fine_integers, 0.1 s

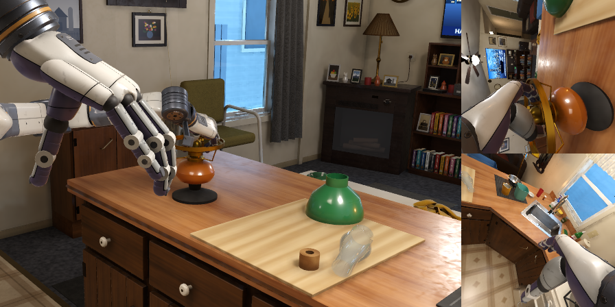R 459 -336 1293, 0 0 -100, 100 0 0, 96, tips 15 -12 123, 21 106 124, 4 106 125, -13 107 122, -28 104 102. L 519 707 1064, -24 63 -74, -93 -36 -1, 52, tips 14 -12 124, 24 -77 125, 6 -80 125, -10 -43 56, -22 -42 50. Base. Camera 566 -842 1449, 3 97 -25, 100 -2 3
45901,-33567,129332,-22201,-22212,-25,9600,1494,-1203,12306,2111,10565,12424,395,10633,12532,-1254,10668,12163,-2814,10436,10223,51866,70713,106440,-21390,14609,8263,5160,1402,-1190,12419,2356,-7696,12513,599,-8004,12537,-1015,-4254,5586,-2190,-4202,5043,0,0,0

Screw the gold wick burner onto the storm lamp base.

45910,-33461,129359,-22207,-22218,-9,9600,1492,-1200,12307,2112,10562,12425,393,10631,12533,-1256,10666,12164,-2815,10434,10224,51666,70619,106241,-19772,16202,7621,3687,1693,-4091,11868,2184,-6154,12225,609,-6509,12183,-1066,-4204,5651,-2150,-4203,5037,5,-2,0
